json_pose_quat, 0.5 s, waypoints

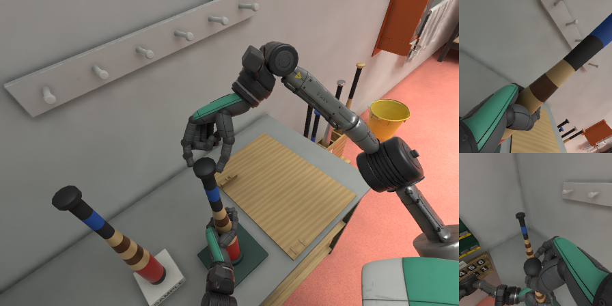R 540 59 492, -38 55 -74, 83 56 -1, 25, tips 15 21 125, 15 78 125, 6 44 74, -10 40 66, -21 40 59. L 545 15 220, 21 -97 -11, -98 -21 -1, 0, tips 18 -52 118, 22 -61 122, 5 -41 108, -12 -88 122, -39 -108 100. Base. Camera 265 175 839, 57 -35 -75, -63 -77 -11
{"right": {"position": [0.540, 0.059, 0.492], "rotation": [0.318, -0.440, -0.823, -0.167], "gripper": 0.025, "thumb": [0.015, 0.021, 0.125], "index": [0.015, 0.078, 0.125], "middle": [0.006, 0.044, 0.074], "ring": [-0.010, 0.040, 0.066], "little": [-0.021, 0.040, 0.059]}, "left": {"position": [0.545, 0.015, 0.220], "rotation": [0.415, 0.576, -0.472, 0.522], "gripper": 0.000, "thumb": [0.018, -0.052, 0.118], "index": [0.022, -0.061, 0.122], "middle": [0.005, -0.041, 0.108], "ring": [-0.012, -0.088, 0.122], "little": [-0.039, -0.108, 0.100]}, "base": [0.000, 0.000, 0.000]}

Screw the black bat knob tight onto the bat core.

{"right": {"position": [0.538, 0.058, 0.490], "rotation": [0.241, -0.698, -0.619, -0.266], "gripper": 0.007, "thumb": [0.017, 0.042, 0.119], "index": [0.017, 0.056, 0.121], "middle": [0.006, 0.044, 0.071], "ring": [-0.010, 0.040, 0.063], "little": [-0.020, 0.040, 0.056]}, "left": {"position": [0.545, 0.016, 0.219], "rotation": [0.420, 0.576, -0.468, 0.522], "thumb": [0.019, -0.071, 0.108], "index": [0.021, -0.048, 0.117], "middle": [0.005, -0.037, 0.106], "ring": [-0.012, -0.087, 0.122]}}
